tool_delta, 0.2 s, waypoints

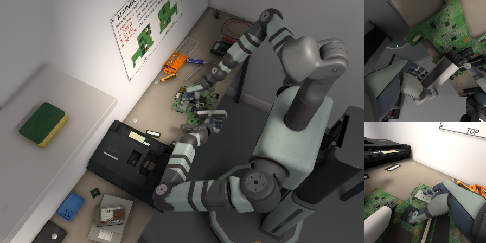R -9 1204 756, -20 81 -55, -94 0 34, 46, tips 13 -1 106, 16 77 107, 5 38 53, -9 36 47. L 97 1167 677, 26 7 96, -38 -91 17, 37, tips 12 -12 105, 17 -61 105, 4 -62 105, -10 -63 102. Base. Camera 1971, -3 87 49, 100 4 0

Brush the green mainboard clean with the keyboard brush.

R496498504502498502485t500515502i498489501m500500500r500499501 L488495499500499500486t505470491i499515496m500508498r500503499 B500500500
